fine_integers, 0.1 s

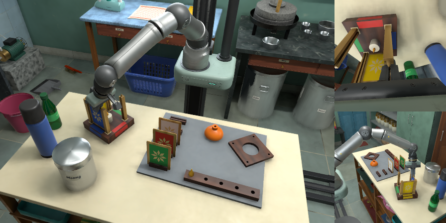R 604 -306 152, -16 -39 -91, 93 -38 -1, 3. Camera 1318 181 884, -71 -19 -67, -26 96 1
60382,-30563,15176,23708,15913,-5298,256

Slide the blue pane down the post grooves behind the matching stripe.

60376,-30566,14975,23711,15912,-5289,2056
